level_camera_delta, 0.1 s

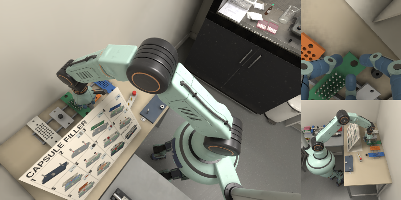R -209 730 341, 6 100 -4, -38 -1 -93, 30, tips 0 -23 147, 20 12 146, -20 12 146. Base. Camera 812, 11 87 47, 99 -13 0

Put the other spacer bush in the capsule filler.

R477503451499503499499t500500500i500500500m500500500 B500500500
